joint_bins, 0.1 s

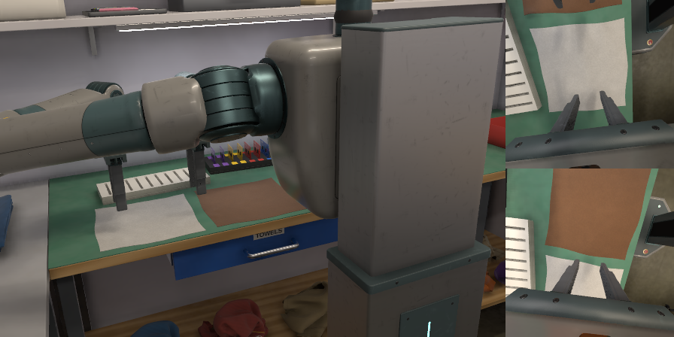R joints 82 -8 -87 92 -98 95 9, 465 194 73, 0 -1 -100, -100 0 0, 51. L joints 64 71 -65 125 83 -95 -38, 466 395 71, 0 0 -100, -100 -1 0, 51. Torso joints 654. Base. Camera -660 490 534, 87 -35 -34, -39 -92 -4

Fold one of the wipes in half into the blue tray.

128 128 128 128 128 128 128 101 128 128 128 128 128 128 128 101 128 129 139 128
